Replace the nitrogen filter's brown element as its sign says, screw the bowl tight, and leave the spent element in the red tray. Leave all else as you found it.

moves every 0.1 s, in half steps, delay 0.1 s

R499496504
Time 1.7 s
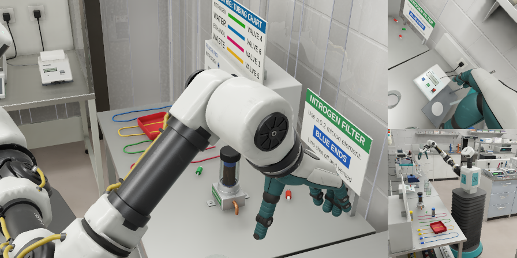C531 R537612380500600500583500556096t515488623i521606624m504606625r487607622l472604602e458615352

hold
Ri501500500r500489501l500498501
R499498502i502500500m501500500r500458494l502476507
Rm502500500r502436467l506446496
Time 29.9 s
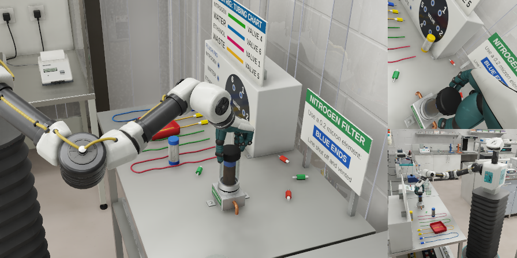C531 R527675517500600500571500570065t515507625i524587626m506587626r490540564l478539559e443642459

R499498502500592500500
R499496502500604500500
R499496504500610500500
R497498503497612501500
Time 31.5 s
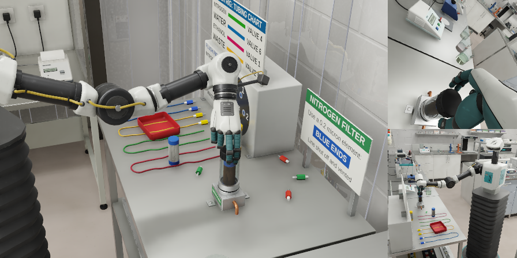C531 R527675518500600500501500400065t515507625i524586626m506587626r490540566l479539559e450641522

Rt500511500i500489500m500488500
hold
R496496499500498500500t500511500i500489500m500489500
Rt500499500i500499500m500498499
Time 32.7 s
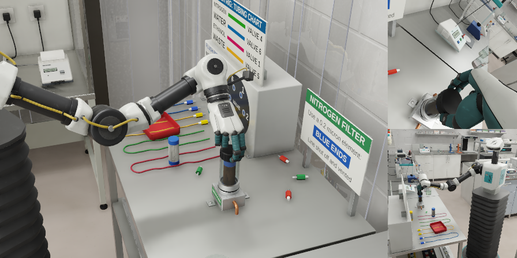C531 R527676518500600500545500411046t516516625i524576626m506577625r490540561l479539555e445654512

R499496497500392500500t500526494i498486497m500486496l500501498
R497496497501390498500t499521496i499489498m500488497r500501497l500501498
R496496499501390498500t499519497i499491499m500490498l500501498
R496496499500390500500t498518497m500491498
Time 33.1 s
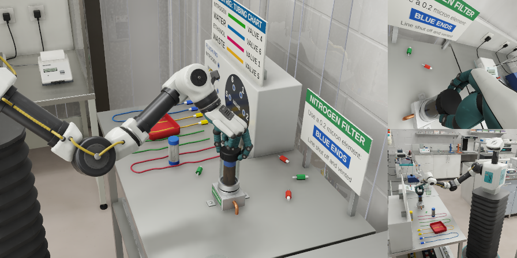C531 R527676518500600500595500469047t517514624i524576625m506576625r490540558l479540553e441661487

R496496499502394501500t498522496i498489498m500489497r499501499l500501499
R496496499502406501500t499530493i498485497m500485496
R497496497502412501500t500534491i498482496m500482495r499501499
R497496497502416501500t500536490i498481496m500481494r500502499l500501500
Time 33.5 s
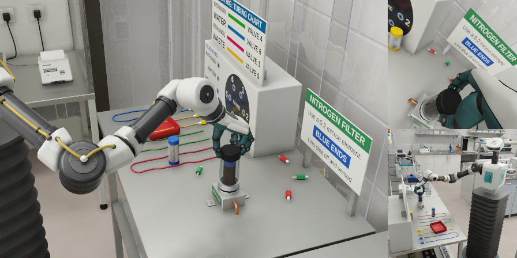C531 R527675518500600499589500545047t516515624i524576626m506577626r490542557l478541551e442648462

R500496496502420501500t500535490
R500496496502424501500t501534491i498482496
R500496496500422500500t501532492i498483496m500482495
R500496496499420502500t500529493i498484497m500483495
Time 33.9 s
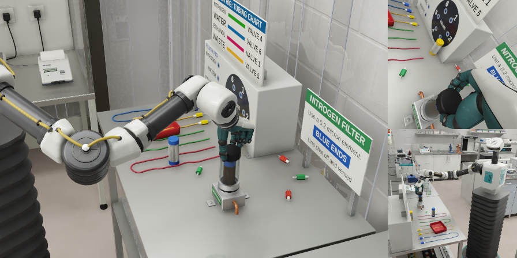C531 R527675518500600500547500588046t515516624i524576626m506577626r490543556l478542551e446642463

R499496497499430502500t499527494i498485497m500485496
R499496497500446500500t499525494i498486497
R497496497500466500500t499524495m499486496
R497496497499486502500t498523495i498487497
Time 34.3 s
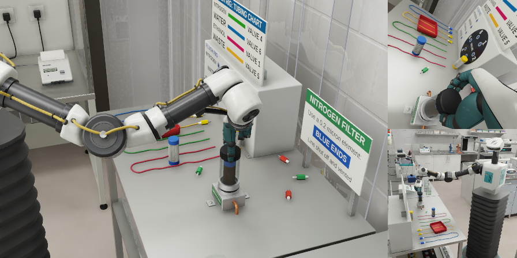C531 R527675518501600500498500600046t516515624i525576626m507577626r490543556l478542551e453640481

Rt498524495i498486497
Rt499526494i498485497m500485496
Rt499529493i497484497m500484495
Rt499515498i499492499m500492498
Rt500499500i501500500m499500500
Rt500498500i500502500m500502500
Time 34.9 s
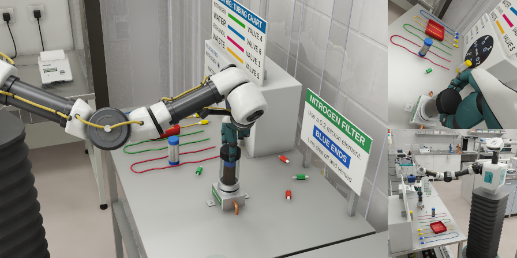C531 R527675518500600500491500600047t516515624i525577625m507578626r490543556l478542551e455638484

R498496499500504500500t500496500i500504500m500504500
R498496499500522500500t499491500i499509500m500509500r500499502l500499501
R497496497499550502500i499510500r500500504l501498505
R494496498501568503500t499495500i499505500m500505500r500499504l500499503
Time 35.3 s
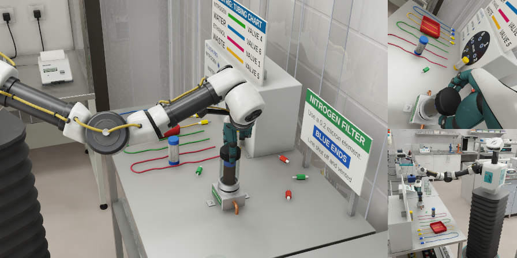C531 R528675518501600499503501600060t516509624i525584626m506584626r490543557l478542552e453639481

R494494500502574501500t499500500r500497504l501498505
R493494502501576498500r500497504l501499504
R495496502501578498500r500500503l501499504
R497496503502580501500m500499499r500501503l500500502
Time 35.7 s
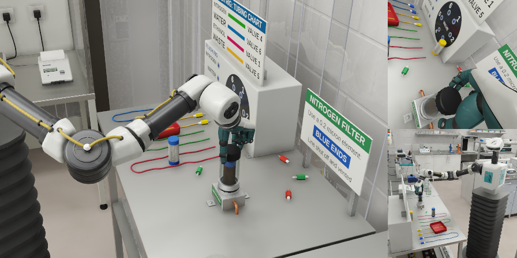C531 R527675517500600499555501583065t515507624i524587626m506587626r490540562l479539557e446642463

R499496504502582501500r500500502l500500502
R499498504500584500500r500500502l500500501
R499498504500594500500
R499496502500604500500r500500501
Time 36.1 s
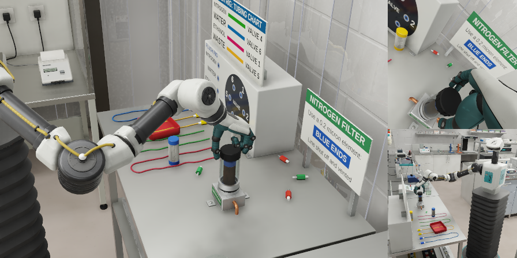C531 R527675517500600500594500535065t515507624i524587626m506586625r490541565l478539560e442648461

R497498501500610500500
R497500503499610502500
R496498505499610502500
R496498505497608503500
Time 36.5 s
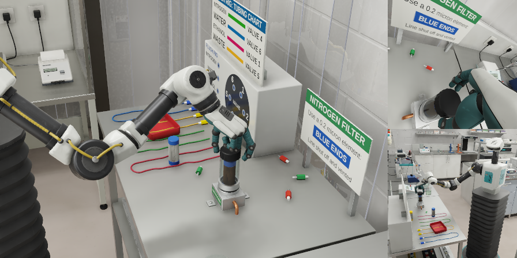C531 R528675517501600501590500456065t515507624i524587626m506586625r490540566l479539560e441661488

R494498504499606504500
R494496504499600502500
R495496502497590501500
R496496500499576502500
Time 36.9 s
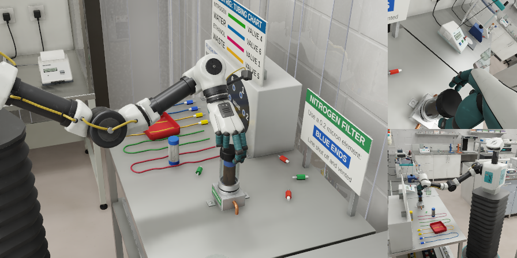C531 R528675518500600501533500406065t515507624i524587626m506586625r490540566l479539560e445654513

R494494500500552500500
R494494500500524500500
hold
hold
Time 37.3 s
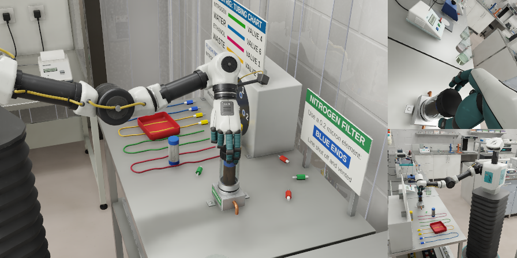C531 R527675518500600500502500400065t515507624i524587626m506586625r490540566l479539560e450642522

Rt500501500m500499500
Rt500512500i500489500m500488500
hold
R497496501500498500500t500511500i500489500m500490500
Rt500498500i500494500m500501500
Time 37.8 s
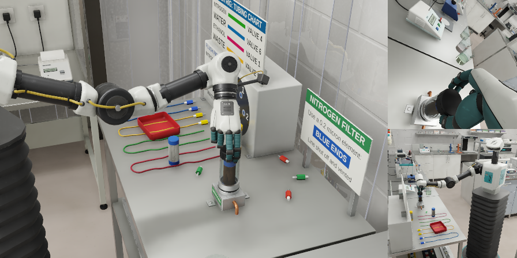C531 R527675518500600500502500400050t515514625i524579626m506578625r490540566l479539560e450641522

Rt501513498i499493499m500493498r500500499l500500499
R496496500500496500500t502530493i498486497m500485496r500500497l501500497
R496496500500480500500t504543486i498480495m499479493
R496496500500462500500i498479495r500500497
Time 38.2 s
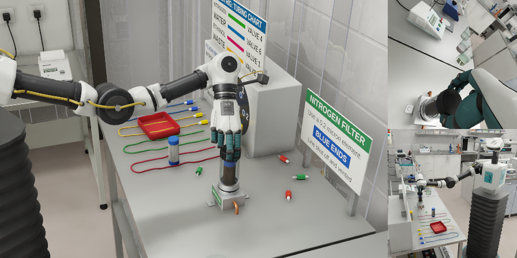C531 R527675518500600500504500400047t515515624i524577626m506577625r490540565l479539559e450642522

R496496499501440498500t503542485i498477494m500477492r500500497l501500498
R496496499501422498500t503541486m500478493l501500498
R496496499500410500500t502538488i498479495m500479494r500500497l500500498
R498496499500398500500t501533491i498482496m500482495r500500497l500500498
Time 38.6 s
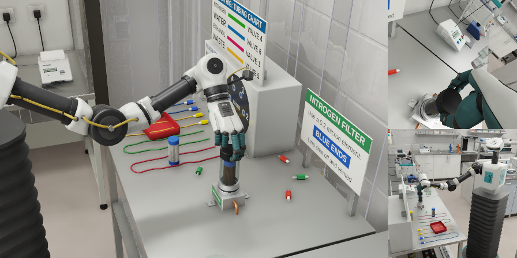C531 R527675518500600500537500407046t516516624i524577626m506577625r490540561l479539556e445654512

R498496499500392500500t501528493i498485497m500485496l500500498
R499496497500390500500t500524495i498488498m500488497r500501497l500501498
R499496497500390500500t500520496i498489498m500489497l500501498
R496496499502392501500t499519497i499490499m500491498
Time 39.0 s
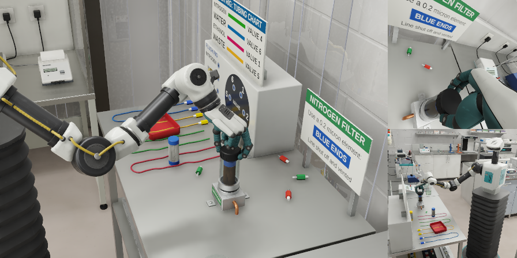C531 R527675518500600499595500469046t516515624i524576625m506576625r491540558l479540553e441661488

R496496499502394501500t499521496i499489498m500490497r499501499l500501499
R496496499502404501500t499528493i498486497m500486496
R496496499502412501500t500534491i498482496m500483495r499502499l500501499
R496496499502418501500t500537489i498480495m500481494
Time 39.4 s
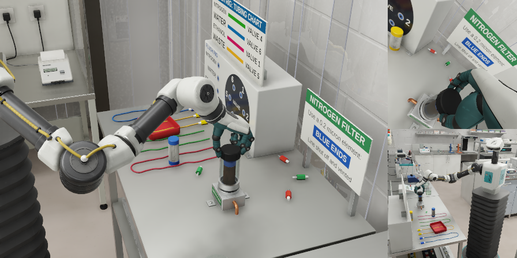C531 R527675518500600499589501546047t516515624i524577626m506577625r490542556l478541551e442648462

R499496497502420501500t501539488i498479495m500480494
R499496497502422501500t502538489i497480496
R500496496501420503500t502536490i497481496m499481495
R500496496499420502500t502533491i497483496m499482495
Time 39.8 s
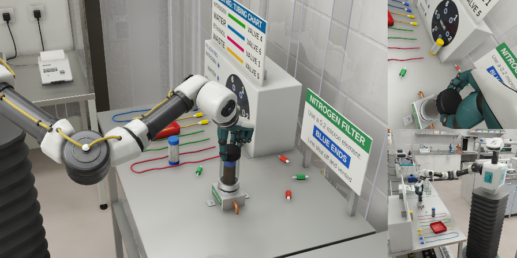C531 R527675518501600499547500588046t515516624i525576625m507577625r490543556l478541551e446642463

R499496497500430500500t500529493i498484497m500484496
R498496499500446500500t499526494i498485497m500486496
R498496499499466502500t498525495i498486498
R496496499499486502500t498524495i498487498m500487497
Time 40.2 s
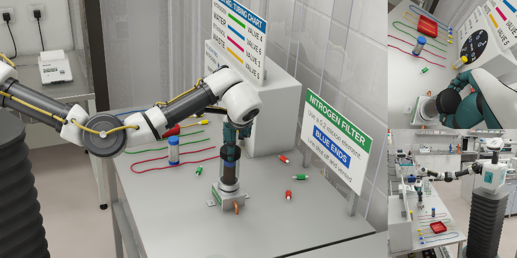C531 R527675518501600500497500600046t516516624i524577626m506577625r490543556l478541551e453639481

Rt498523495
Rt498524495
Rt499528494i498485497m500485496
Rt499514498i499492499m500492498
Rt500499500i499500500m500499500
Rt500498500i500502500m500502500
R498496499500504500500t500496500i500504500m500504500
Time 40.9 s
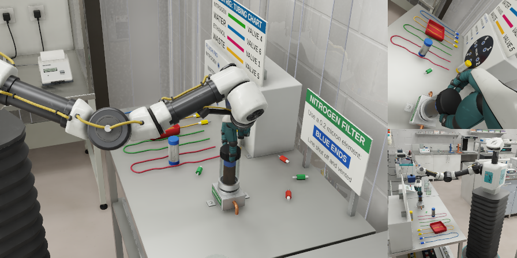C531 R527675518500600500490500600048t516514625i524577626m506577625r490543556l478541551e455638484

R499498497500522500500t499491500i500510500m500510500r500499502l500499501
R497498497500550500500t499492500i499510500r501497503l501497503
R494496498499568502500t499496500i499506500m500505500r500498506l501498505
R492494499502574501500i500501500r500499504
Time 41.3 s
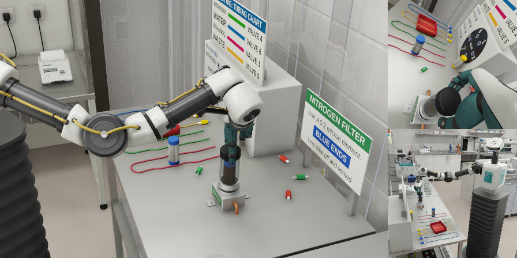C531 R528675517501600499509501600064t516507625i524586626m506586626r490542557l478540552e452641477

R494494500501578498500i500498500r500500503
R495496502500578500500t500501500r500500502l500501503
R498496506502578501500r500500502
R499498504503580499500r500500502l500500503
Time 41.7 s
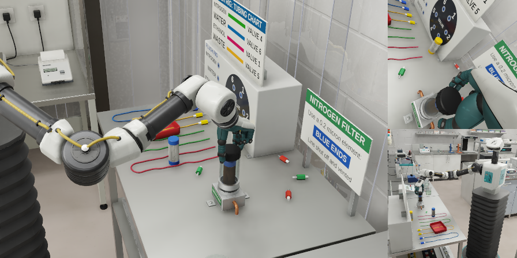C531 R527675517500600499562501579065t515506625i524586626m506587626r490541562l479539556e444642460

R499498502500584500500r500500502
R497498501500594500500r500500502
R499496504500606500500r500500502
R499496502500610500500
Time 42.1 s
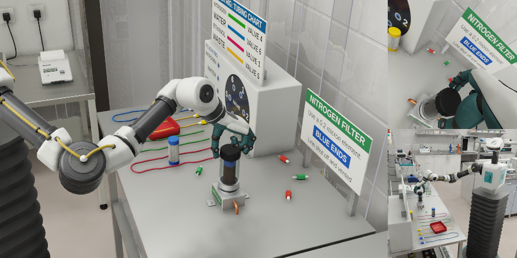C531 R527675517500600500597500526065t515507625i524586626m506587626r490540565l478539559e441652465

R499498504499612502500
R497498503499612502500
R494498504497610501500
R495498502497604501500
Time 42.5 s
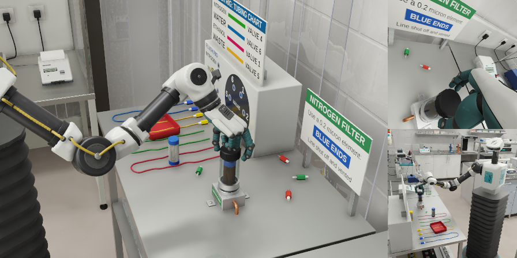C531 R528675517500600501584500446065t515507625i524586626m506587626r490540566l478539559e442661496

R495498502499598502500
R496496500499588502500
R496494500497578501500
R496494500497554501500
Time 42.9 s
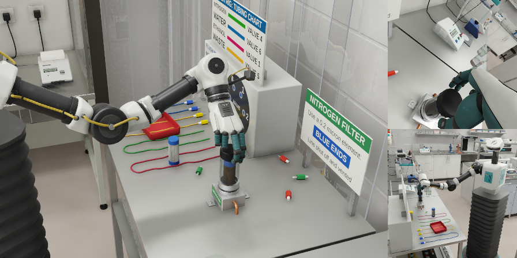C531 R527675518500600501527500404065t515507625i524586626m506587626r490540566l478539559e447650517

R495496502500524500500
R494496500
hold
Ri500501500m500499500
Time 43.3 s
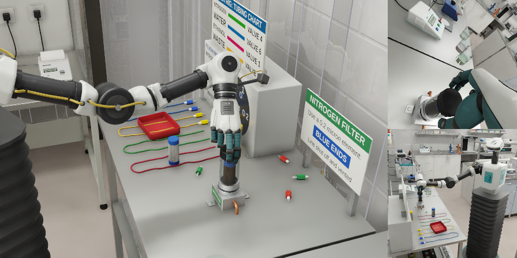C531 R527675518500600500502500400065t515507625i524586626m506587626r490540566l478539559e450641522

Rt500511500i500490500m500488500
hold
R497496501500498500500t499511500i500490500m500488500
Rt500498500i500494500m500499500
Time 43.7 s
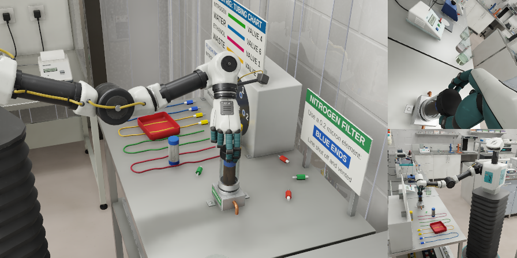C531 R527675518500600500502500400055t515511625i524582626m506581626r490540566l478539559e450641522

Rt500508499i500494499m500494498
Rt502525494i499487497m500487495r500500497l501500498
R496496500500488500500t503541488i498481495m499480493
R496496500500470500500t504542486i498480495m499479493r500500497l501500497
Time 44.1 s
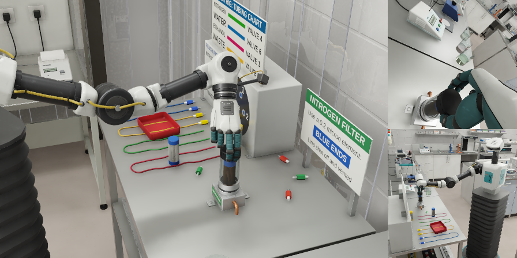C531 R527675518500600500504500400047t515515624i524577626m506577625r490540564l479539558e450641522

R496496499501448498500t503543485i497477494m499477492r500500497
R496496499501426498500r500500497l501500498
R496496499500414500500r500500497l500500498
R496496499500404500500t503541486r500500497l500500498
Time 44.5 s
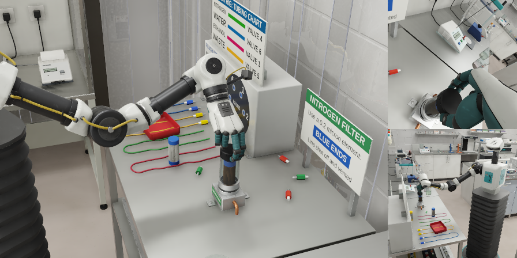C531 R527675518500600500547500412046t516516624i523577625m505577625r490540561l479539556e445653514

R498496499500394500500t502539487i499478495m501479493l500500498
R499496497500392500500t501537488i499479495m501480494r500501497l500501498
R499496497500390500500t500535490i499481496m501482495l500501498
R498496499500390500500t500534491i498482496m500483495
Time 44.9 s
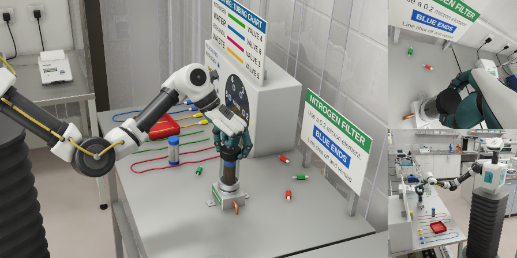C531 R527675518500600500596500471046t517515624i525576625m506576625r490541558l479540553e441661491

R496496500502394501500t500532491i498484496m500484495r499501499l500501499
R496496500502400501500t500531493i497484497l500501499
R496496499502410501500t500530493m500484496r499501499
R496494499502416501500t500532492i498483497m499483495r500501499l500501499
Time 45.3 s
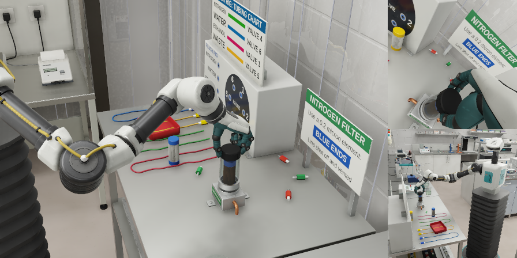C531 R527675518500600499588500547046t516516624i524576625m507577625r490542557l478541551e442649463

R496494499502420501500t501534490i498481496m499482494r500502499
R499494497502422501500t501535490m500481494
R500492496502422501500t502536490i498480496m500480494r500501500
R499492497500420500500t502537489
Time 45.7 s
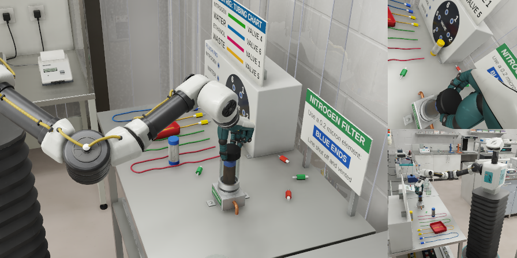C531 R527675518500600500546500589046t516516624i524576626m506577625r490543556l478542551e445642462

R499490497500422500500i497480495
R498488499499438502500
R496488500499458502500t501535490i497481496m500481494
R493492502500478500500
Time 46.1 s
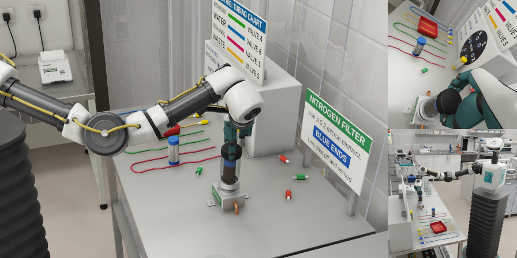C531 R528674518500600500497500600046t516515624i524576625m506576626r490543556l478542551e453639480

hold
Rt501534491i498482496m500482495
hold
hold
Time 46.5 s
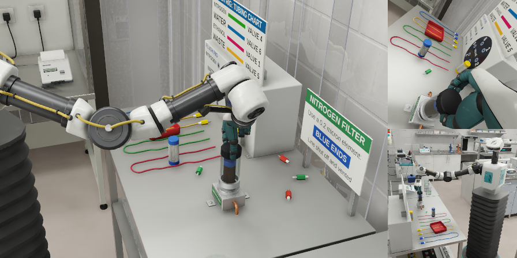C531 R527674518500600500491500600046t515515624i524576626m506577626r490543556l478542551e455637484

R496496500t502532491i498483496m500483494
R493496502t502532492
Rm499483495
hold
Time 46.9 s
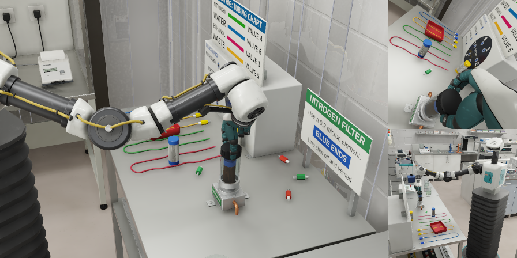C531 R527674518500600500491500600046t514515624i524576625m507576625r490543556l478542551e455638484

Rt503534491
hold
R496494500t503535490i498483496m500482494
R496486500
R496474500
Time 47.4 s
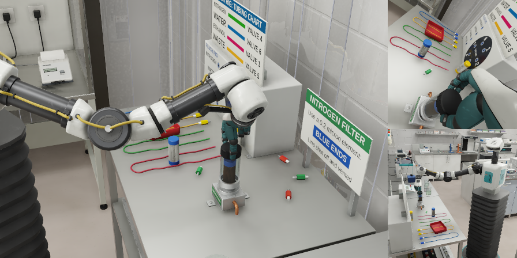C531 R527674518500600500491500600046t515515624i524576625m506576625r490543556l478542551e455638484

R494452500500502500500
R494432500500504500500
R496414500500506500500
R494402504500508500500
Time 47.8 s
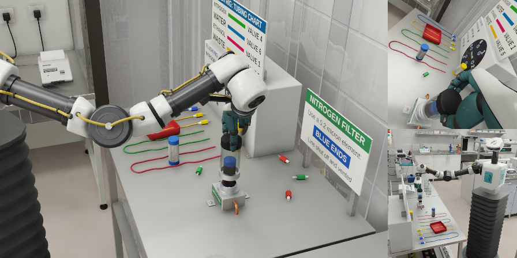C531 R527665518500600500492500600046t515515624i524576625m506576625r490543556l478542551e456635484

R490424532500508500500
R484472571500510500500
R483516594500510500500
R485542590500508500500
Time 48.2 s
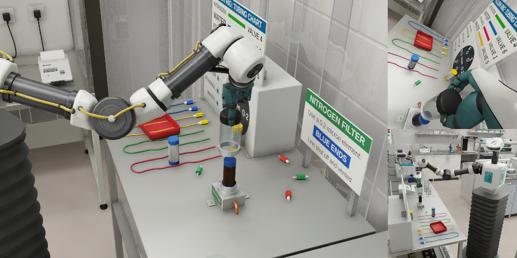C531 R526651526500600500499500600046t515515624i524576625m506576625r490543556l478542551e457632488

R486562576500508500500
R487578555500508500500
R491590535500508500500
R492596521501508498500
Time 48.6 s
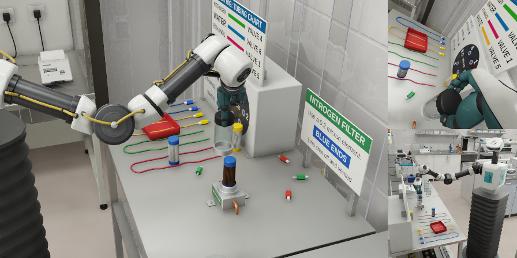C531 R524665542500600500505500600046t515515624i524576625m506576625r490543556l478542551e454642496

R493588512501508498500
R496572505500508500500
R497552503t504535491m500482495
R496530500501502498500
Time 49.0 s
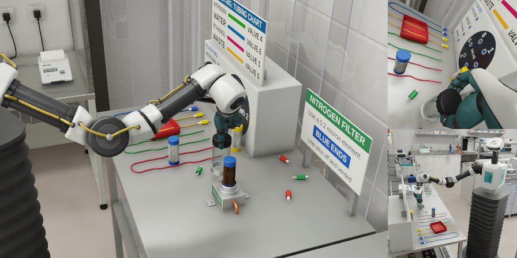C531 R523685546499600500511500599046t515515624i524576625m506576625r490543556l478542551e449650496

R496514499501502498500
hold
R496500499
hold
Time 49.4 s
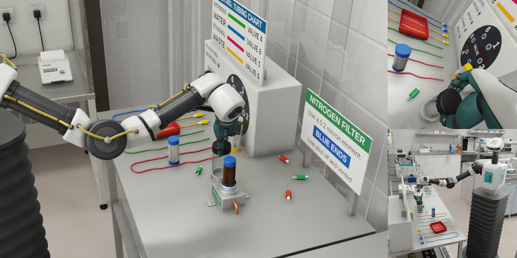C531 R523689546500600500513500599046t516515624i524576625m506576625r490543556l478542551e448652496

Rt503532491m500484495
Rt501516498i499492499m500492498
Rt500499500i500501500m500500501
R496500499500498500500t500498500i500502500m500502500
R496498499t500496500i500504500m500504500
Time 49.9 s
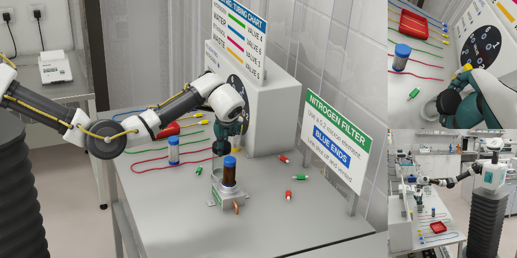C531 R523689546500600500513500599049t516513625i524577626m506577626r490543556l478542551e448652496

R496488499500498500500t500491500i500510500m500510500r500498502l500499502
R496472500500498500500t499492500m500510500r500499503l500499503
R497450490500494500500t499497500i500505500m500505500r500498507l501498506
R499432474500488500500t499502500r500500505l501499503
